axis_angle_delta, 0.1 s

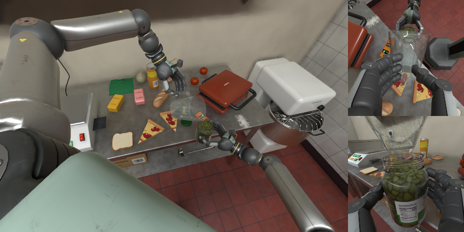R 562 105 887, 15 99 -3, 99 -15 0, 76, tips 0 -48 145, 23 45 147, 0 46 146, -23 46 146. L 572 275 1068, 1 -57 -82, -100 4 -4, 16, tips 0 19 144, 23 -15 146, 0 -15 146, -23 -15 146. Camera 124 40 1522, 54 31 -78, 50 -87 0

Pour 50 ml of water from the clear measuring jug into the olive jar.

right position: 0.0 0.0 0.3; rotation: 0.91 -0.41 0.01 0.2; gripper: 6.2; thumb: 0.0 3.6 -0.8; index: 0.0 -2.0 -0.2; middle: 0.0 -2.0 -0.2; ring: 0.0 -2.0 -0.2
left position: 0.0 0.0 0.2; rotation: -0.93 -0.36 -0.01 0.5; gripper: 0.1; thumb: 0.0 -2.7 -1.3; index: 0.0 1.8 -0.8; middle: 0.0 1.7 -0.7; ring: 0.0 1.6 -0.6
